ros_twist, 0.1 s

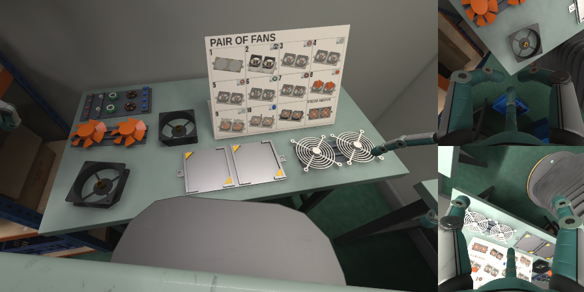R 297 -356 195, 0 0 -100, -24 97 0, 142, tips 0 -82 147, 71 41 147, -71 41 147. L 311 445 240, 3 -12 -99, 17 -98 12, 25, tips 0 21 133, 18 -10 132, -18 -10 132. Base. Camera 95 6 545, 57 5 -82, 8 -100 0

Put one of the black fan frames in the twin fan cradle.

right_twist: {linear: {x: 0.000, y: 0.000, z: 0.000}, angular: {x: 0.00, y: 0.00, z: 0.00}}
right_gripper: {position: 0.142}
right_thumb: {thumb_x: 0.000, thumb_y: 0.000, thumb_z: 0.000}
right_index: {index_x: 0.000, index_y: 0.000, index_z: 0.000}
right_middle: {middle_x: 0.000, middle_y: 0.000, middle_z: 0.000}
left_twist: {linear: {x: 0.008, y: -0.011, z: -0.037}, angular: {x: -0.30, y: -0.03, z: 0.16}}
left_gripper: {position: 0.025}
left_thumb: {thumb_x: 0.000, thumb_y: 0.000, thumb_z: 0.000}
left_index: {index_x: 0.000, index_y: 0.000, index_z: 0.000}
left_middle: {middle_x: 0.000, middle_y: 0.000, middle_z: 0.000}
cmd_vel: {linear: {x: 0.000, y: 0.000}, angular: {z: 0.00}}
